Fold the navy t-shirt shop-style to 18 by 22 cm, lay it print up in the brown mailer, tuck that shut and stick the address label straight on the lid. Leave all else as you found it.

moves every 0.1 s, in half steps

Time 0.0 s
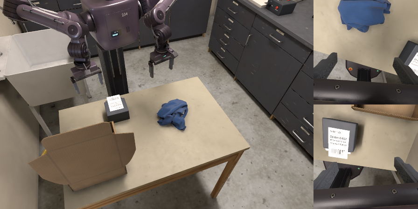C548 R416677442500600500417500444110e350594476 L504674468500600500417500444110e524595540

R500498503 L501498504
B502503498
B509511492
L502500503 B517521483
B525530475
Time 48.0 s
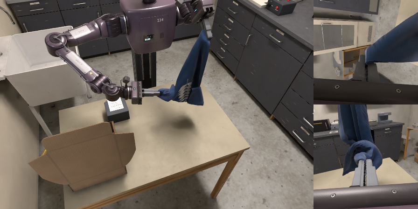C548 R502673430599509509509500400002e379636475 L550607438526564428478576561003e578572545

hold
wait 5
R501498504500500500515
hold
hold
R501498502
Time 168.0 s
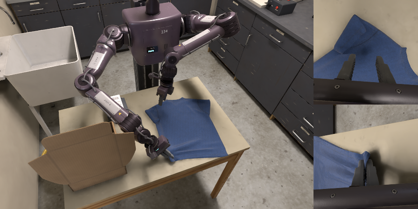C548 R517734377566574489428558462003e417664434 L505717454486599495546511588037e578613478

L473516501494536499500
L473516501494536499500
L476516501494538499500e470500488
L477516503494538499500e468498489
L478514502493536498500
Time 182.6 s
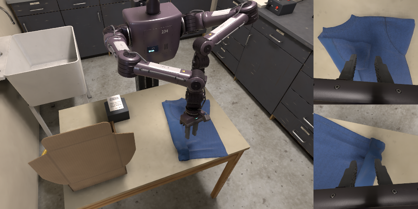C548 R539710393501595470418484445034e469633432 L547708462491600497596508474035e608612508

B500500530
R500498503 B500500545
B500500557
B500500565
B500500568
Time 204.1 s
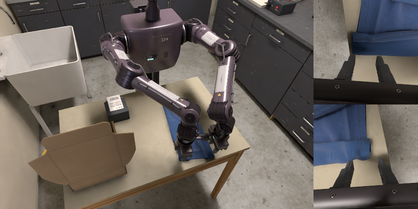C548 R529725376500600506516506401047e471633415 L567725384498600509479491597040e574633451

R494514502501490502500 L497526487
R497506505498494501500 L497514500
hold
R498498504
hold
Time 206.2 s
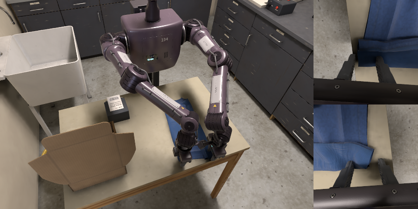C548 R528736376498600507521507402047e474639416 L566736382498600508479492597040e569641448

hold
hold
hold
R497500502500500500495 L498498507500500500494
R497500505502500499489 L498498507500500500490
R496500508503500500500 L498498507503500500500
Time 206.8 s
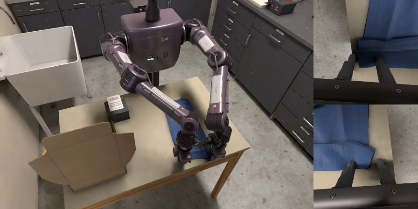C548 R528737376499600508521508402036e474640416 L566736382498600509479491597040e569641448

R496498508501500502488 L499498508503500500485
R496498508501500502500 L497500510
R495500509503500500494 L497498510503500500490
R496500511503500500500 L497498510504500502500
R495498509503500500494 L497498510504500502496
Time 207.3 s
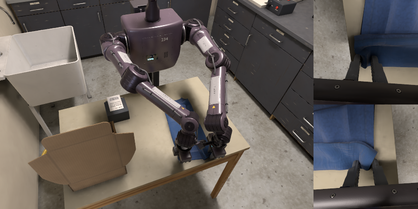C548 R527736377498599510521510403018e474640416 L566736383497599512480488597016e567642448

R495498509506500501500 L499500511506500501500
R496500511506500501500 L499500511
Re511500507 L497500510503500500500
Re509488505 L499498508
Re511484507
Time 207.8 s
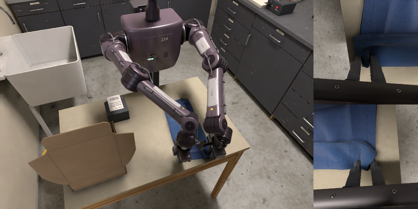C548 R527736378498599513521513403018e475638417 L566736384497599515480485597016e563644447

R497498502500500500494e511488507 L498498507500500500496
R497500505504500502500e518500506 L499500508503500500500
R496498508507500502500e520514509 L497498510
Re515512509 L497498510503500500500
Re509500505
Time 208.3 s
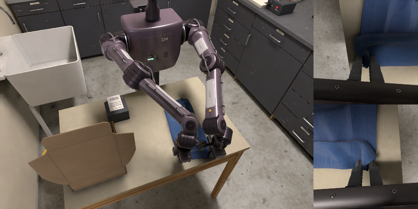C548 R527736379496599516521517404012e477636418 L566736384496598517480483596013e561645446

R498500504500500500494 L498500507500500500494
R498500507503500500494 L497498510500500500494
R496498508506502501500 L499498511503500500500
R496498508 L499500511
R496500508 L497500512e502502499
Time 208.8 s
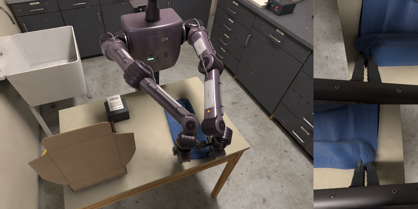C548 R527736380496598519520519404004e478636419 L566736385496598519480481596006e559646446

L499498511500500500490e504496499
hold
hold
hold
hold
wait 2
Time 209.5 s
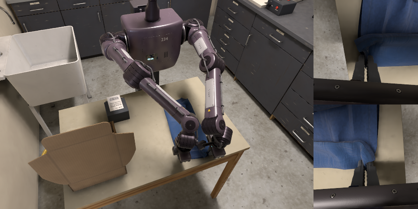C548 R527736380496598519520519404004e478636418 L566736386496598519480481596004e560644446

R497490505 L500492510
R496478508497500500500e494494499 L498480514497498500500
R496464511494500499500e484488492 L497464518494498499500
R497456515493500498500e474482490 L496456524493500498500
R494452518493500498500e471480490 L496452527493500498500
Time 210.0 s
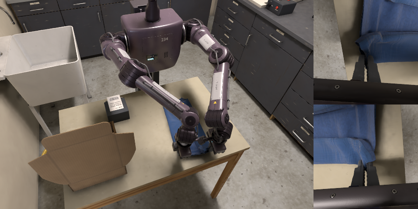C548 R527730382497599515520516403004e472631416 L565730388497599515479485597004e572636449

R492454519492500499500e471474492 L494454528493500498500
R492456522492500499500 L493454526492500499500
R494458525493500498500 L493458526492500499500
R493458526493500498500 L494460528492500499500e530462525
R491460527492500499500 L492460532492500499500e527458527
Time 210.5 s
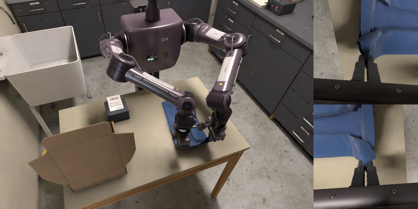C548 R525718388499600508520508402004e462622414 L564718395499600507479493598004e586625458

R492462529490500497500 L492462535490500497500e532470531
R494464531490500497500e478470505 L492464535490500497500
R492466532489500499500e482468507 L492466535492500499500
R492468535492500499500e482474507 L493468536492500499500
R492472535493500498500 L492470535490500497500
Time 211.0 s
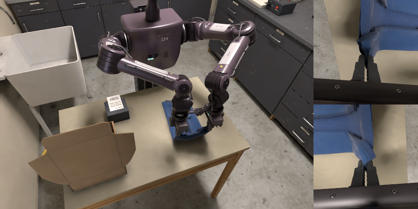C548 R523708396501600498520498402004e454613415 L562708404500600498479502598004e596617468

R491476530492500499500 L492474532493500498500
R493480523 L493480523494500499500
R495488517497500500500 L495488517496500498500e504486512
R498494507 L497494510
L498498504500500500500
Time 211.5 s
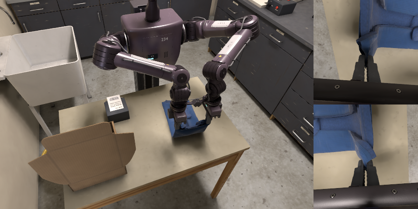C548 R522704401501600493520493402004e451610416 L561704410502600493479507598004e599614474

hold
L498498501
hold
hold
L497498500
hold
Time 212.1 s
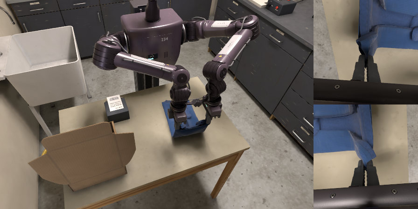C548 R522704401501600494520494402004e451610416 L561704409501600493479507598004e599614474

hold
L498498501
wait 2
B496501500
B484502500
B469504500
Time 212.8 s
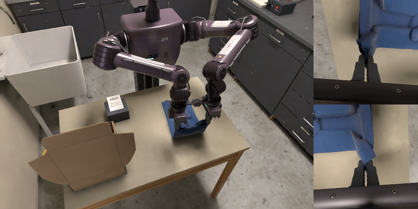C548 R522705403501600494520494402004e451610419 L560704411501600494479506598004e598614476

B455505500
B448506500
B449507500
B456506500
B469504500
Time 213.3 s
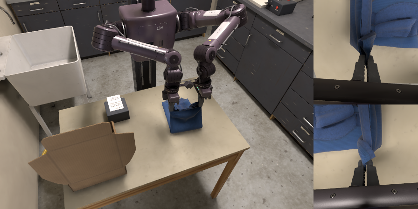C548 R516703431501600493520493402004e446610445 L554703439502600493479507598004e593614502

B485502500
hold
hold
R497498502
hold
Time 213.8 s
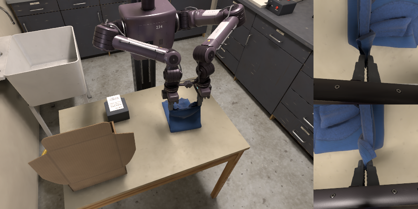C548 R516705432501600494520494402004e445611448 L554704440501600494479506598004e592614505

hold
hold
hold
hold
hold
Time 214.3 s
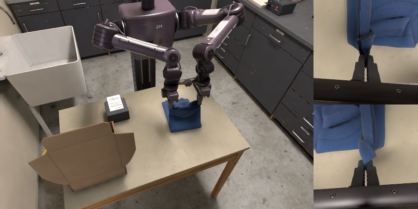C548 R516704433501600494520494402004e445610448 L554704441501600493479507598004e592614505

hold
R497498512496500498500 L497498512496500498500
R495498522493500498500 L495498522492500499500
R492502532489500499500 L492502532489500499500
R493506536486500498500 L491506537488500497500
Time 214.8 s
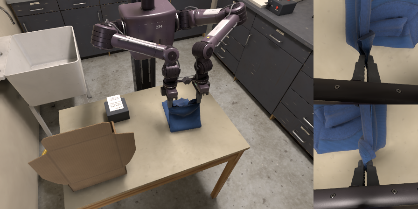C548 R515704437502599489520488403004e444610448 L553704445502599488479512597004e596614509

R493508539486500496500 L491510540486500496500
R490510539486500496500 L491512540485500497500
R490516536485500497500 L491516537486500498500
R493522536486500498500 L492520535488500497500
R492526535488500497500 L492524535488500497500
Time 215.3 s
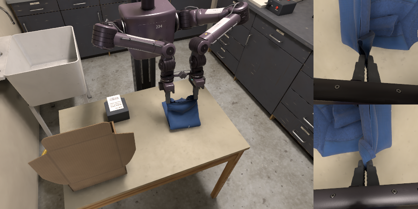C548 R513708447505597475520475405004e445610448 L551708455505597475480525595004e602617516

R491528530488500497500e522504503 L492528532488500497500
R492528529489500499500 L492530529488500497500e507512505
R494530528488500497500 L493530526488500497500
R493532526488500497500 L491532525488500497500
R491534525488500497500 L493534523488500497500
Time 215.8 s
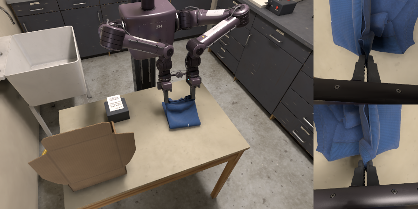C548 R512717455507593464519463409004e453612449 L550717463508593464481536591004e604621517

R492536522488500497500 L495534522488500497500
R493536521488498497500 L495534522488500497500
R497534518488500497500 L494534518486500498500
R496530514488500497500 L496530514488500497500e510546500
R496524511 L497524510490500497500
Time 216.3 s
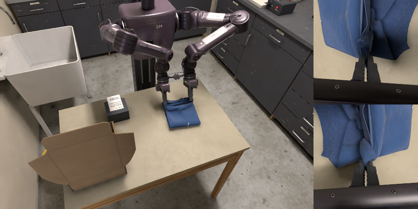C548 R511727459510588453518452414004e465619451 L549727468510588454482547586004e606630517

R497516505494500499500 L498516507493500498500
R497506502 L495506504
hold
hold
hold
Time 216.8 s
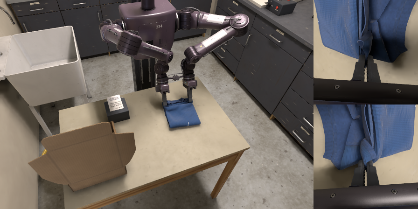C548 R510729460510587451518450415004e468620452 L549729468510587451482550585004e606633517

hold
hold
L497498500
R499500498
L497500500
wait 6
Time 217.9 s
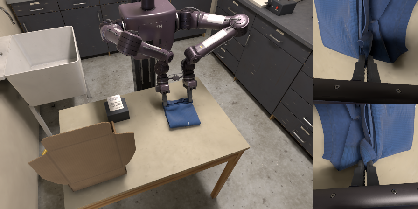C548 R511729460510587451518450415004e468620452 L549729468510587451482550585004e606633517

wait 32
R492500503 L492500503
R488502504500500500512 L489502506500500500512
R490502503
hold
hold
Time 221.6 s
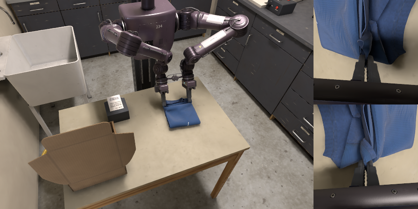C548 R509730460510587451518450415005e468621452 L547730469510587451482550585004e605633515

hold
hold
R497498502499500498508 L497498500500500500508
hold
R498498501500500500500
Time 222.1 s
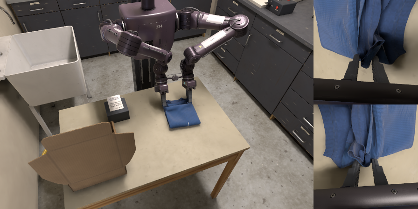C548 R509729460511586451518450416024e468621452 L547730468510587451482550585024e606633515

hold
hold
L497498502
hold
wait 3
R495502517508500501500 L497502515506500501500
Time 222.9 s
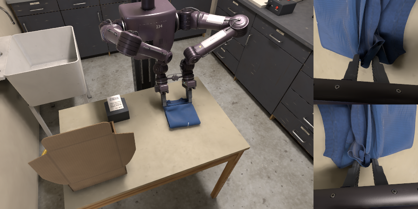C548 R509729461510587452518450415024e468621452 L547730469510587452482549585024e606633515

R493504533515500503500 L495504532514500502500
R492502547521500504500e483500491 L489500547522500505500
R490494554527500504505e473496488 L487492554528500506505
R491472537524500504500e459484487 L491472537524500504500
R496452514518500503510e450474489 L496452514518500503509
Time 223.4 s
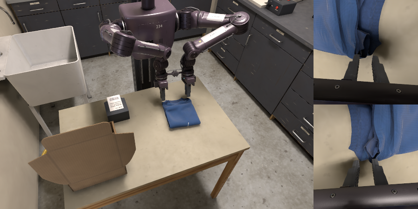C548 R507726471507595470520470407024e462619449 L546726479506595470480530593024e606630517

R498446494517500505500e444472491 L501446494517500502500
R501450482515500503513e443476492 L503450482517500502512
R507458467514500502500e448482493 L504458466512500503500
R508466455511500501515 L505466455510500503503
R509474450510500503500 L509474450511500501500
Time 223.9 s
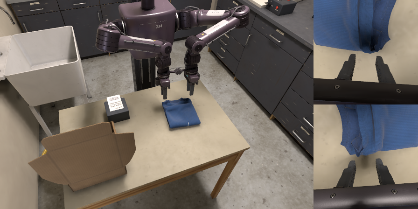C548 R509714463504598483521483404039e448613447 L547715471503598483480517596039e605622518

R509478447510500503503 L510478448510500503503
R509484444508500501500 L510482446508500501500
R510488446508500501500 L508488445508500501500
R512494447510500503500 L508494445511500501500e471486464
R513498446512500503504 L508498445512500503504e460474460
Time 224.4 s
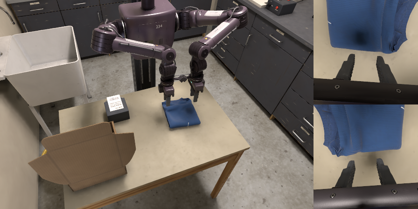C548 R513711447502600493521493402046e443614446 L550711456501600494479507598046e599620511

R513502446515500503500 L506500444512500503500e457482455
R515504448514500502500 L506502444514500502500e457498452
R515506448512500503500 L506506447514500502500e456508451
R515506448512500503504 L505508448512500503503e453510450
R515508452511500501500 L504508451510500503500
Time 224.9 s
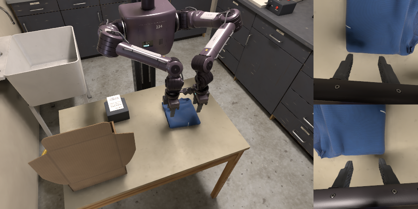C548 R517713432499600507521507403050e449617446 L552713440498600507480493598049e588618499

R513510459508502501500 L504510456510500503500
R509508470507502502500 L501508466508500501500
R505504481504500502500 L499506480
R502502493 L499502493500500500500
hold
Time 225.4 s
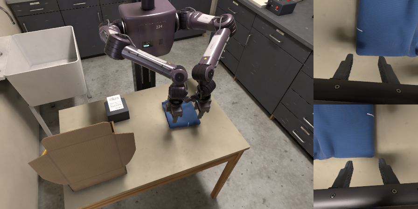C548 R520715426497599512521512403050e456620447 L553715433497599512480488597049e580621491

hold
L498498501
R497500500 L498500501
R497508500 L498508501
R498518501 L499518498
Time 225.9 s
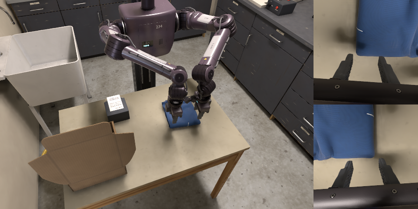C548 R520716426497599512521512403050e456621447 L553716433497599512480488597049e580621491

R500530500 L498530497
R502540496502500499500e518522501 L499538496502500499500
R502544499 L499542496
R500542500500500500500 L498542497
R498538501 L498540501
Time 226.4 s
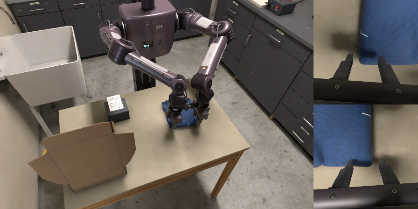C548 R520728425497599513520513403050e459627446 L553728431498599513480487597049e577628488

R498534501 L500534503
R498526501 L500526503
R498518501 L498518501
R498514504 L497514502
R498514504 L497512502
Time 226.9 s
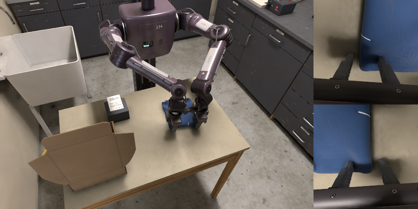C548 R520734425497599512521513403050e460631446 L553734431498599513480487597049e577632487

R498510501 L500510503
R498506501 L500506503
hold
L498500501
hold
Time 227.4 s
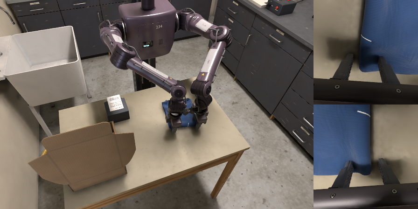C548 R520735425498599512521513403050e461632446 L553736431498599512480487597049e576633487

hold
hold
hold
L500500503
L501500504
hold
L500498503
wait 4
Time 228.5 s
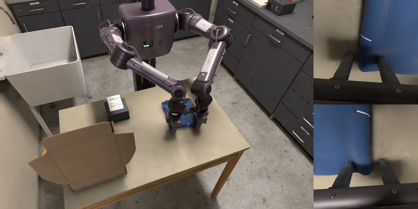C548 R520735425498599512521513403050e461632446 L553736431498599512480487597049e577633487

R498502501496500498494 L500502503496500501495
R497504502492500499488 L498504504492500499489
R497502505 L498502507
R498502507500500500482 L498502507500500500483
R498502507503500500500 L498502507503500500500
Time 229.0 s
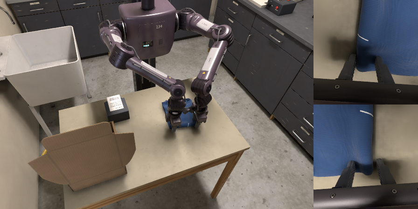C548 R520736426498599510521510403034e459632446 L553736432498599510479490597032e579633488

R498502507503500500484 L498502507503500500489
R497502505503500500500 L499502508503500500500
R496502508504500502494 L497504510506500501494
R496502511506500501500 L497504510506500501500e485502491
R496502508506500501494 L497502510506500501493
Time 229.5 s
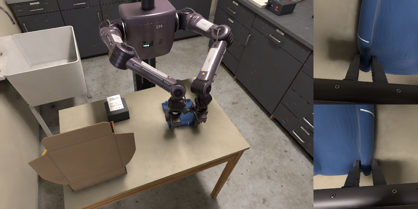C548 R520736427498599514520514403016e460632446 L553736434497599514479486597015e578633488

R496502508506500501500 L497502512507500502500
R496502511506500501492 L497504512506500501493
R496502511504500502492 L497502512504500499493
R496504511 L497502512
R496504511
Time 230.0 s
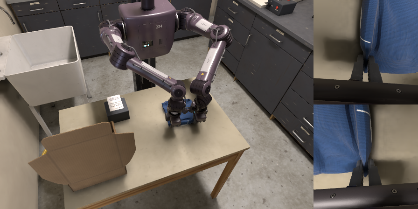C548 R519735429497599517520517404009e460633446 L552735435497598517479483596008e577633487

R496502511 L499502508
L499502508
hold
hold
R498502504
R498492504497500500500 L499492506497500500500
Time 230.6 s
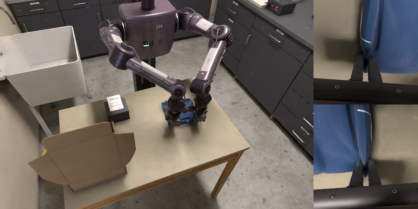C548 R519735429497599517520517404008e460632446 L552735436497599517479483596008e577633487

R497480505494500499500 L498480507494500499500
R496466508493500498500 L499466511493500498500
R497454510492500499500 L498454514493500498500
R497448512490500497500 L497448515490500497500
R496448514488500497500 L496448514488500497500
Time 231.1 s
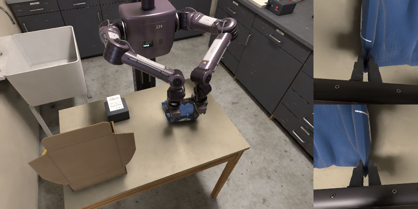C548 R519724431499600509520509402008e454626445 L552724439498600509479491597008e584626493

R495450517488500497500e484462505 L495450517488500497500
R495452519488500497500 L495452519486500498500
R495452519486500498500 L496454521486500498500e521472529
R495452519486500498500 L497452518488500497500
R494452518488500497500 L495452517488500497500
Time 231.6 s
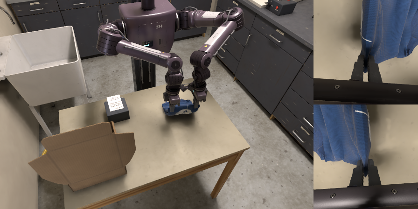C548 R518711436501600495520495402008e449616447 L551711443501600495479505598008e591618502

R492452516488500497500 L494452518488500497500
R496450514485498497500 L494450515486500496500
R495450509485498497500 L494448512483500495500
R495450509485498497500 L494448512483498495500e508474527
R493448508485498497500e488464517 L493448511485498497500e501466527
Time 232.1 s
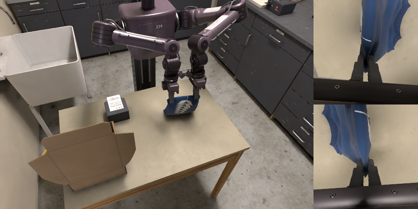C548 R517697439504598481521481404008e444607449 L549697447505598481479520596008e596612511

R492448506483498495500e487454526 L491448507485498497500e497460528
R492448506483498495500e488450530 L491448507485498497500e497466525
R491448505483498498500e488458527 L492448506483498495500e500476523
R491448502482498497500e486470521 L492448503483498495500e499480521
R490448497483496495500e478474520 L490448500483496495500e491470520
